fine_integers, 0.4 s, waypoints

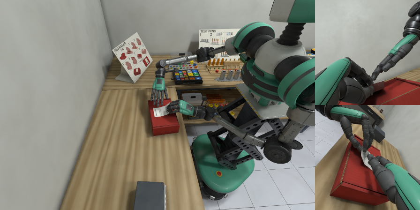R 540 -146 73, 3 14 -99, 18 97 15, 29, tips 56 104 74, 27 143 97, 4 153 102, -18 145 97, -39 121 88. L 496 -34 102, 76 -38 -52, -58 -4 -82, 0, tips 16 -41 124, 21 -52 125, 4 -52 125, -12 -53 121, -28 -50 109. Base. Camera 611 577 713, -5 -72 -69, -100 7 -1
54038,-14569,7311,2832,31062,2297,2946,5573,10365,7437,2707,14292,9718,430,15331,10164,-1805,14492,9685,-3925,12093,8787,49560,-3437,10186,-15768,18724,-12634,0,1572,-4061,12380,2130,-5166,12495,444,-5202,12503,-1192,-5276,12089,-2755,-4968,10879,0,0,0

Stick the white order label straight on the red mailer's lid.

54186,-12574,6511,2847,31089,2229,2894,5659,10333,7443,2685,14396,9685,481,15342,10201,-1839,14527,9652,-3963,12285,8491,49545,-3636,10186,-15774,18698,-12628,0,1679,-4812,12123,2062,-4560,12247,405,-4843,12266,-1196,-5288,12096,-2734,-5056,10875,-44,2,0
